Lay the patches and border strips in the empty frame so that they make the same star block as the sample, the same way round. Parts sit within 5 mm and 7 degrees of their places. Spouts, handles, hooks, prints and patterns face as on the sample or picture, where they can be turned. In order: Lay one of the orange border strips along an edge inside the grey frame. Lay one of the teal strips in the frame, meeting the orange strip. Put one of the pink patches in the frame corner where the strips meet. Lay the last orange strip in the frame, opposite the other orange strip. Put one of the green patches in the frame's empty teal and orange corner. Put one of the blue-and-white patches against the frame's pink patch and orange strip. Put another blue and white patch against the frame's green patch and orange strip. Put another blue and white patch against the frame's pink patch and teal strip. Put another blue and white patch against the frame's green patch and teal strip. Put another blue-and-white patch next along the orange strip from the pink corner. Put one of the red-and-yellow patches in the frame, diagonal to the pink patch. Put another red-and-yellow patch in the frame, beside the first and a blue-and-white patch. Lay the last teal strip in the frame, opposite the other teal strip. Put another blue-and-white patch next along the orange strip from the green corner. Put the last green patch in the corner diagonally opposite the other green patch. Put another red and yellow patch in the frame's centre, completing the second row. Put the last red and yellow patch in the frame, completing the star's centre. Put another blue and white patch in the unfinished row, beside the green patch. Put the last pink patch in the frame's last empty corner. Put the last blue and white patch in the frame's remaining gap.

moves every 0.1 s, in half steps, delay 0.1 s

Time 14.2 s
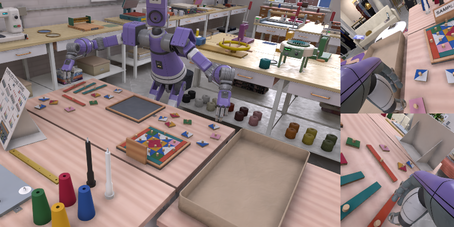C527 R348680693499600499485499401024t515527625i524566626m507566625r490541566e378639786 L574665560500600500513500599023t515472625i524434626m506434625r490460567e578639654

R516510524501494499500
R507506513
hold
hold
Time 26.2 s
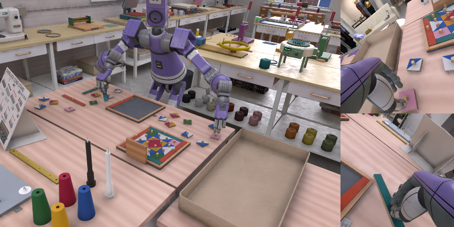C527 R418676641500600500453500412004t515537625i524556626m506556626r490541565e394662720 L574682560501600500512500599023t515472625i524434626m506434625r490460567e578647657

R571500424499466499500
R569500425500464500500
R571500424500464500500e535478442
R571500424499464499500e537476443
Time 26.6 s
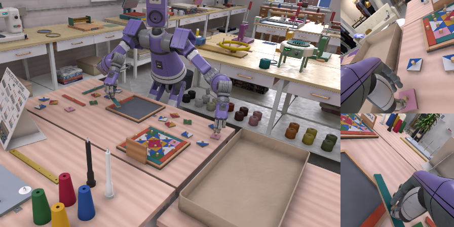C527 R433676625499600501477501403004t515537625i524556626m506556626r490541565e402658707 L574682560501600500512500599023t515472625i524434626m506434625r490460567e578647657

R571500424499464499500e542476443
R569500425499466499500e547474445
R558502436499472499500
R542510452499478499500
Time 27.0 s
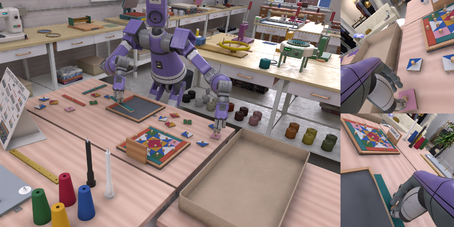C527 R447676610500600501501501400004t515537625i524556626m506556626r490541565e411653696 L574682560501600500512500599023t515472625i524434626m506434625r490460567e578647657

R525526472499486499500
R511534486
R503526497
hold
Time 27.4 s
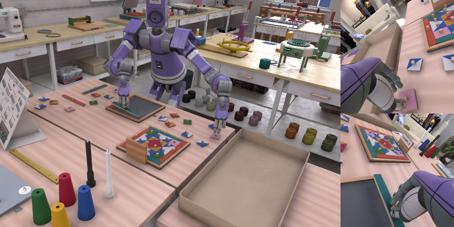C527 R450681606500600501508501400004t515537625i524556626m506556626r490541565e415653694 L574682560501600500512500599023t515472625i524434626m506434625r490460567e578647657

hold
hold
hold
R500504503492496500500 L500516500t500497500i500504500m500503500
R499508504483492500500 L500530500501500501500t500494500i500506500m500505500
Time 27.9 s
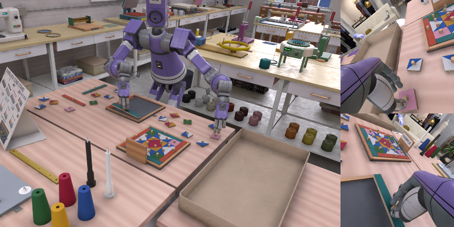C527 R450682606500600498508498400004t515537625i524556626m506556626r490541565e414655695 L574683560500600500512500599022t515472625i524435626m506435625r490460567e577647657

R499510504 L501532501i500506500m500505500
R499510501 L500524500t500495500i500507500m500505500
R500514500 L500516500t500495500i500506500m500505500
R500518500 Lt500495500i500507500m500505500
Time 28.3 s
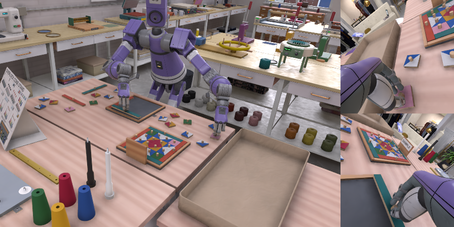C527 R450684607500600493511493401004t515537625i524556626m506556626r490541565e413657698 L574688560500600500512500599009t515466625i524442626m506441626r490460567e576649657

R500514497 L500502500t500495500i500507500m500505500
R501510496 Lt500500499i500502499m500506499
R501508496 Lt500497499i499503499m500501499r500500499
R501508499
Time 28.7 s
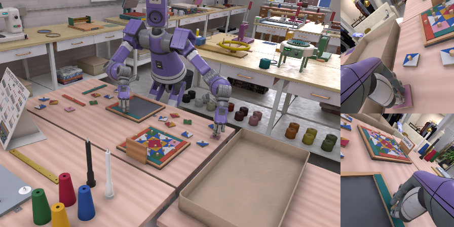C527 R450687606500600493511493401004t515537625i524556626m506556626r490541565e413658698 L574689560500600500512500599004t515465625i524447626m506446626r490460566e576649657

R500504500 Lr500500498
hold
hold
Rt500502500m500499500 L500482500
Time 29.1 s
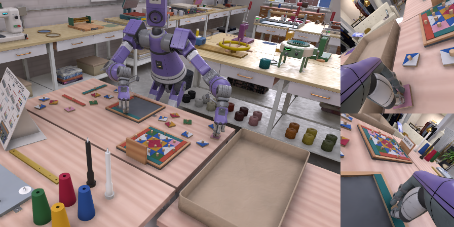C527 R450687606500600493511493401004t515537625i524556626m506556626r490541565e413658698 L574689560500600500512500599004t515464625i524446626m506444625r490460564e576649657

R500500500t500501500i500501500m500500501 L499464501
Rt500499500m500501500 L486452506
R500500500t500498500i500502500m500502500 L469456514
R500498500t500498500i500503500m500503500 L443468528500502500500e518502518
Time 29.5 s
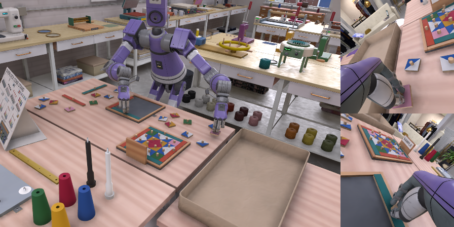C527 R450687606500600493511493401007t514535625i524558626m506557626r490541565e413658698 L570679562500600500512500599004t515464625i524446626m506444625r490460564e578647658

R500492500t500497500i500503500m500504500 L421480540500504500500
R500480500t500492500i500508500m500509499r500500501 L407492545
R499472501t501493500 L402498547501504501500
R489466506500504500500m500505499 L398500548501504501500
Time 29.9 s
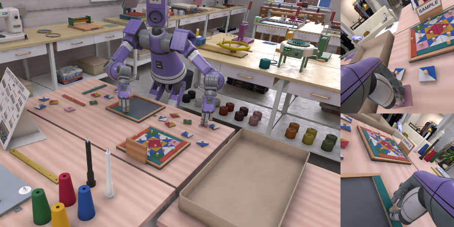C527 R450682606500600493511493401022t515528625i524565626m506566625r490541565e413657698 L550678572500600500515500599004t515464625i524446626m506444625r490460564e580651662

R473468510500510500500 L401500548500504500500
R450474521500518500500 L397500549500504500500
R432486528501524499500 L398500548501504501500
R421494534501528499500 L398500548501504501500
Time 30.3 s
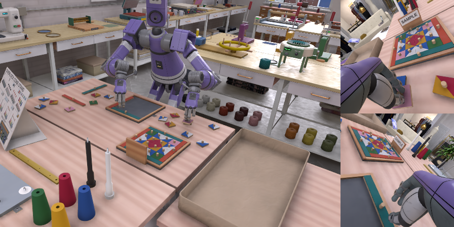C527 R441678610500600493499493400024t515527625i524566626m506566625r490541565e408657701 L531678581500600500517500599004t515464625i524446626m506444625r490460564e576656662

R418498534501530499500e458504537 L402500547500504500500
R418502537501532499500 L398500548500504500500
R417500535501530499500 L401500548501504501500
R417500535501530499500 L401500548501504501500
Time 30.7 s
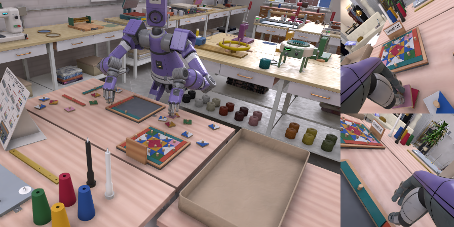C527 R421678618500600494475494403024t515527625i524566626m506566625r490541565e400658709 L508678592500600500520500598004t515464625i524446626m506444625r490460564e567661659

R419500535503530497500 L401500548500504500500
R418500537504532499500 L397500549500506500500
R417500535503532500500 L398500548
R418500534503530500500 L402500547501504501500
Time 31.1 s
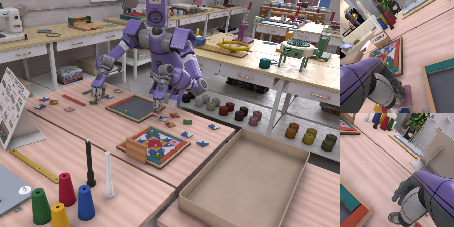C527 R404678626500600495453496412024t515527625i524566626m506566625r490541565e394659716 L487678602500600500523500597004t515464625i524446626m506444625r490460564e553666656

R417500535503530500500e472492531 L401500548501504501500
R418502534503530500500e472490531 L401500548500504500500
R417500535501530499500 L398500548500504500500
R419500535501530499500 L400500547500504500500
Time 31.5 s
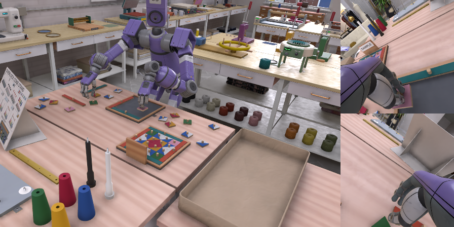C527 R389678632500600497437497422024t515527625i524566626m506566625r490541565e389657722 L468678611500600500525500597004t515464625i524446626m506444625r490460564e536668655

R419500535503530500500 L401500548500504500500
R417500535503530500500 L400500549500504500500
R421500534503530500500 L402500547500504500500e424492506
R434504530503526500500 L418504540e443480494
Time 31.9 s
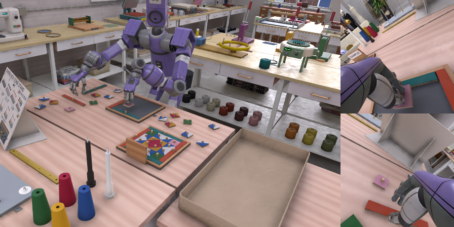C527 R370678641500600499420499440024t515527625i524566626m506566625r490541565e385656727 L445678622500600500528500596004t515464625i524446626m506444625r490460564e518668656

R449508523503518500500 L439510530499502501500e469474486
R472518511503510500500 L466520517e493482487
R486526506 L484528507501502501500e503496494
R496522501500502500500 L496524501
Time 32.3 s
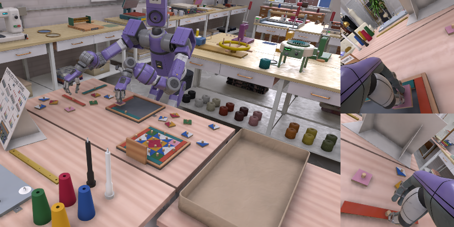C527 R364682643500600500416500445024t515527625i524566626m506566625r490541565e384656729 L438682625500600500529500596004t515464625i524446626m506444625r490460564e515664653

hold
hold
hold
R500514500t500505499i500495499m500498500 L501504501500494500500
R500530500t500507499i500493499m500495500 L500508503501490501500e500496497
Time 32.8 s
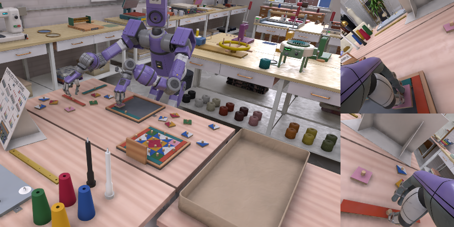C527 R364682643500600500416500445024t515528625i524566626m506566625r490541565e385656729 L438683625500600500529500596004t515464625i524446626m506444625r490460564e515665654

R501532501t500506500i500494500 L499514501e504492493
R501524499t500504500i500496500m500495500 L499514499e508494492
R501514499t500503500i500495500m500495500 L497514500e503498497
R500508500t500504500i500495500m500495500 L496510499
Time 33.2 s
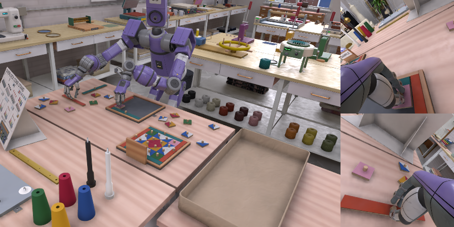C527 R364688643500600500416500445009t515535624i524558625m506559625r490541565e386658730 L438686625499600501525500597004t515464625i524446626m506444625r490460564e516664653

Rt500504500i500495500m500495500 L496506499
Rt500499500i499495500m500497500 L497506500
Rt500501499i499499499m500500499
Ri499500499m500500499 L500502500
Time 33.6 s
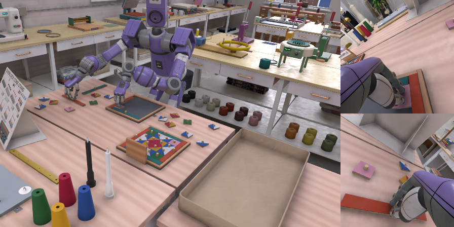C527 R364689643500600500416500445005t515535625i524553626m506556625r490541565e386658730 L437687625499600501525500597004t515464625i524446626m506444625r490460564e515664653

Rr500500499
hold
R500496500 Lt501498499
R500478500 Lt500499500i500501500m500501500
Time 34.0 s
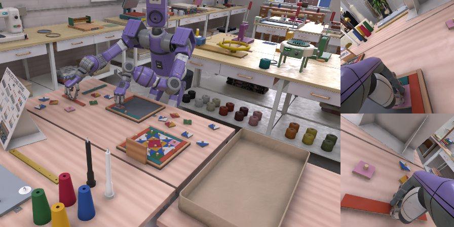C527 R364689643500600500416500445005t515536624i524555625m506557625r490541565e386658730 L437687625499600501525500597004t515464625i524446626m506444625r490460564e516664653

R501458499 L500500500t500501500i500499500m500499500
R508448497500498500500 L500498500t500501500i500498500m500498500
R518446496500492500500 L500498500t500502500i500497500m500497500
R533460493500486500500 L500496500t500503500i500497500m500497500
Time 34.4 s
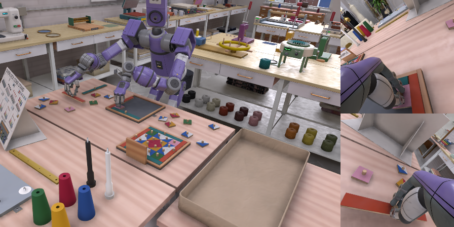C527 R365680643500600500417500445005t515536624i524555625m506557625r490541565e385656728 L437687625499600501525500597006t515465625i524445626m506443625r490460564e515664653

R547474490500482500500t499502500 L500492500t500506500i499493500m500495500
R555490487500480500500e503500494 L500482500t500507500i499489499m500492500r500500501
R558496487500478500500e503500494 L501472499t500505500i500492499m500494500
R557500489500478500500 L516466496500498500500t500502500r500500501
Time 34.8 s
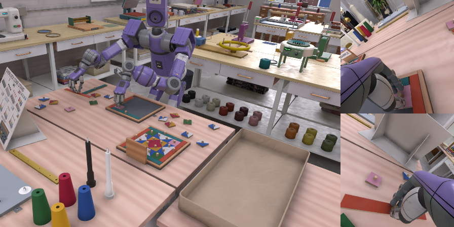C527 R375676641500600500425500434005t515536624i524555625m506557625r490541565e385655727 L438684625499600500525500597021t515472625i523436626m506436625r490460565e515663652

R558502487500478500500t501501500 L534468492500494500500i500499500r500500501
R558502487500478500500 L562476480500490500500
R558500487500478500500 L588486472500488500500
R558498487501478499500t500502499 L602494469500486500500e583502490
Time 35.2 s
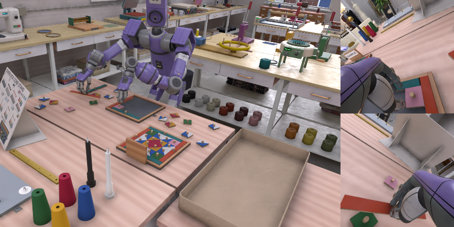C527 R389676638499600500438499422005t515536625i524555625m506557625r490541565e387657725 L449678621499600500519500598024t515473625i524434625m506434625r490460566e523663650

R558500487501478499500 L609498468500486497500
R558500487500478500500 L609500468500486497500
R558500487499478499500 L609500468501484499500
R559500489500478500500 L610500466500484500500
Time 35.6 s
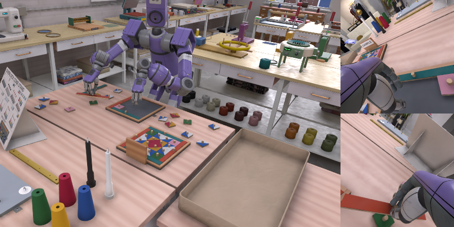C527 R399676636500600500449500414005t515536624i524555625m506557625r490541565e390658722 L469678616499600500510500599024t515473625i524434625m506434625r490460566e542663650

R561500487500476500500 L610500466500484500500e596484514
R558498487500478500500 L609500468500486500500
R558500487499478499500 L609500468500486497500
R558500487500478500500 L609502468500486497500
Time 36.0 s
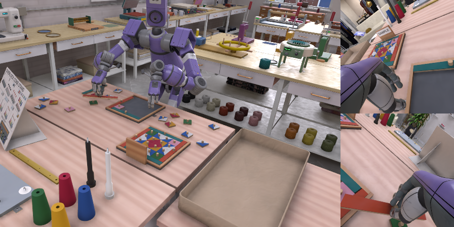C527 R412676633500600500464500407005t515536624i524555625m506557625r490541565e393659718 L492678609499600500499500600024t515473625i524434625m506434625r490460566e561659654

R558500487500478500500 L607500469500484500500
R558500487500478500500e513496479 L609500468500484500500
R558500487500478500500 L610500466499484499500
R558500487500478500500 L609500468499486499500e575448533
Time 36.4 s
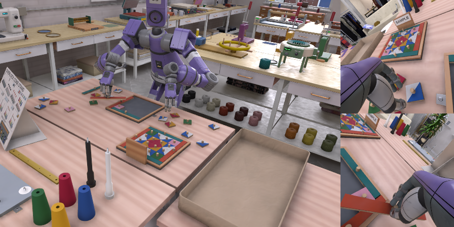C527 R424676631500600500480500402005t515536624i524555625m506557625r490541565e396659714 L515678602499600500488500599024t515473625i524434625m506434625r490460566e578652661

R558500487500478497500 L605500469500486500500
R558500487501476499500 L589502473500488500500
R558500487500478500500 L565508480500490500500
R558500487500478500500 L541518487
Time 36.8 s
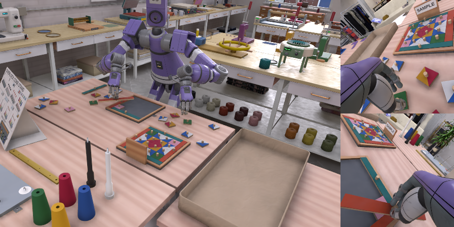C527 R436676628500600500496500400005t515536624i524555625m506557625r490541565e400659709 L535678596500600500479500598024t515473625i524434625m506434625r490460566e590643667

R558500487500478500500 L520526494
R558498487499478499500 L507520499
R558500487499478499500
R557500489500478500500 L500500500499498499500
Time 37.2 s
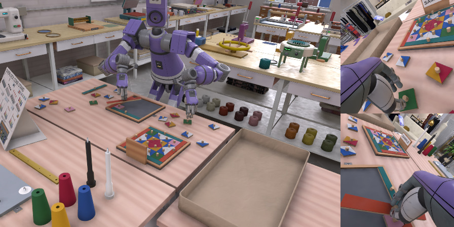C527 R448676625500600500512500401005t515536624i524555625m506557625r490541565e406659704 L539682595500600500478500597024t515473625i524434625m506434625r490460566e591642669

R558500487500478500500
R558500487500478500500
R557500489500478500500
R558500487499478499500
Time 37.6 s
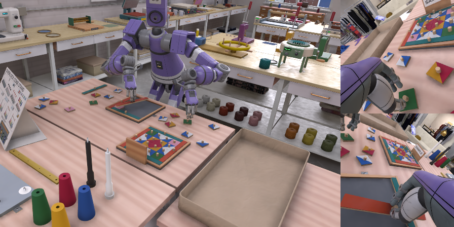C527 R460676623500600500528500404005t515536624i524555625m506557625r490541565e411657699 L539682595500600499477501597024t515473625i524434625m506434625r490460566e591643669

R558500487499478499500
R558500487500478500500
R559500489500478500500
R558500487500478500500e530482476
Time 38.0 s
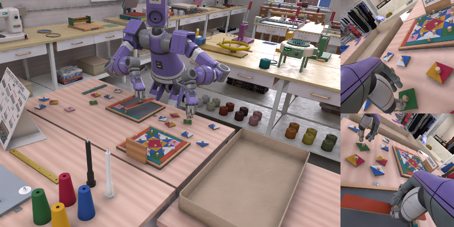C527 R474676620500600500545500411005t515536624i524555625m506557625r490541565e418656694 L539682595500600499477501597024t515473625i524434625m506434625r490460566e591643669

R555500487500478500500e527482476
R547502490500482500500e518480479
R535512493499486499500e508482486
R520522494499492499500e501492496
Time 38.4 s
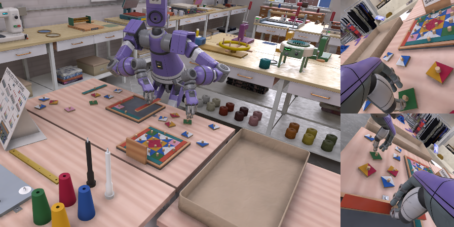C527 R484676618500600500556500417005t515536624i524555625m506557625r490541565e422651690 L539682595500600499477501597024t515473625i524434625m506434625r490460566e591643669

R510534499
R503526500
hold
hold
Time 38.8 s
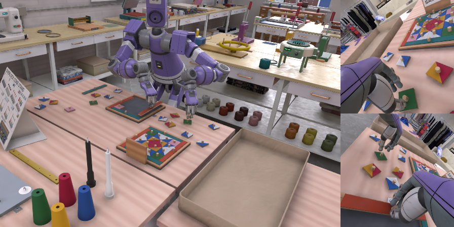C527 R486681617500600500557500418005t515536624i524555625m506557625r490541565e423653690 L539682595500600499477501597024t515473625i524434625m506434625r490460566e591643669

R500500500
R500502500 L500502500t500495500i500503500m500503500
R501504501499500504500 L500516500t500493500i500505500m500505500
R503508503497500506500 L500530500t500493500i500505500m500505500
R501508501 L500532500t500494500i500506500m500505500
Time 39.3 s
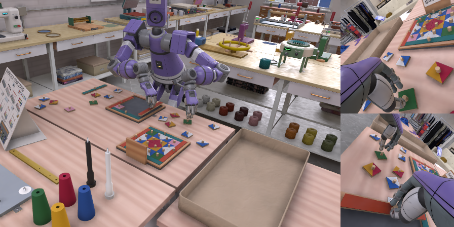C527 R486682618498600499557500418005t515536624i524555625m506557625r490541565e423653690 L539685595500600499477501597013t515467625i524438626m506438626r490460566e591644669

R500510500 L500526500t500494500i500506500m500505500
R500514500 L500516500t500494500i500506500m500505500
R500516500 L500508500i500506500m500506500
R503516500 Lt501496498i500502499m500501499
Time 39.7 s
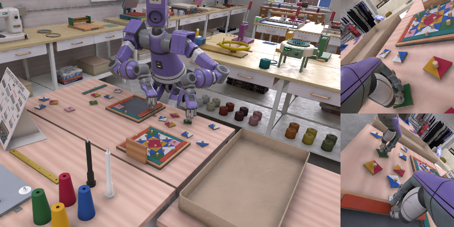C527 R486685618498600498557500418005t515536624i524555625m506557625r490541565e423654691 L539688595500600499477501597004t515462626i524444626m506443626r490460566e590645670

R504512499e496494499 Lt501496498r500500499
R503508500e492488494
R500506500e490488496
hold
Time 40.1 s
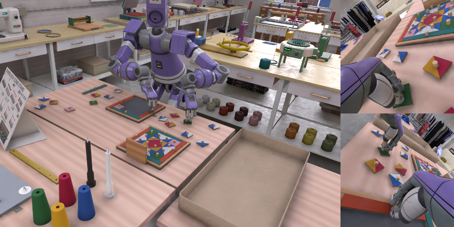C527 R486687618498600498557500418005t515536624i524555625m506557625r490541565e422653691 L539689595500600499477501597004t515462625i524443625m506443625r490460565e590646670

hold
hold
R500502500t500501500 L500484500
R500500500t500499500i500501500m500500501 L499466499
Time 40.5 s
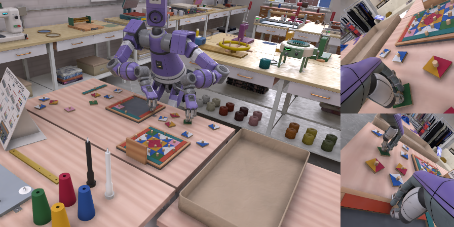C527 R486687618498600498557500418005t515536624i524555625m506557625r490541565e422652691 L539689595500600499477501597004t515462625i524443625m506443625r490460565e590645670

Rm500501500 L492452500500502500500
R500498500t500498500i500502500m500502500 L480454503501506501500
R500496500t500498500i500503500m500503500 L463464506500508500500
R500492500t500497500i500503500m500504500 L448480507501510499500
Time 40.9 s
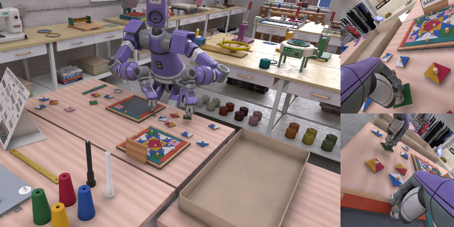C527 R486687618498600499557500418009t515534624i524557625m506559625r490541565e422652690 L535679596500600500480500598004t515462625i524443626m506443625r490460565e589644667

R500482500t500494500i500508500m500506500r500500501 L441492508501512499500
R499472501500502500500m500505500 L438496508500514500500
R489466508500506500500 L436500510499514501500
R473466518500512500500t500498500i500502500 L436500510500514503500
